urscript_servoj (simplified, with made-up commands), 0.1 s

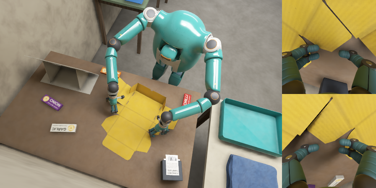R joints 84 37 -76 61 75 -67 -10, 635 -150 16, 21 1 -98, 56 82 14, 46, tips 0 -32 130, 12 31 130, -12 30 130. L joints 73 47 -65 72 66 -71 -4, 608 231 4, 22 2 -98, -68 72 -14, 45, tips 0 32 129, 12 -31 131, -12 -31 130. Torso joints 463. Base. Camera 948 247 1146, -42 -22 -88, -56 83 5
right: servoj([1.4626, 0.6419, -1.3244, 1.0633, 1.3108, -1.1659, -0.1828])
right: rq_move(162)
right: set_thumb([0.000, -0.032, 0.130])
right: set_index([0.012, 0.031, 0.130])
right: set_middle([-0.012, 0.030, 0.130])
left: servoj([1.2745, 0.8176, -1.1361, 1.2644, 1.1554, -1.2343, -0.0702])
left: rq_move(163)
left: set_thumb([0.000, 0.032, 0.129])
left: set_index([0.012, -0.031, 0.131])
left: set_middle([-0.012, -0.031, 0.130])
set_torso([0.463])
set_base([0.000, 0.000, 0.0000])

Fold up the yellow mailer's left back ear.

right: servoj([1.4464, 0.6231, -1.3391, 1.0344, 1.3054, -1.1343, -0.1916])
right: rq_move(161)
right: set_index([0.012, 0.032, 0.130])
right: set_middle([-0.012, 0.031, 0.130])
left: servoj([1.2690, 0.8124, -1.1389, 1.2598, 1.1511, -1.2248, -0.0710])
left: set_thumb([0.000, 0.032, 0.130])
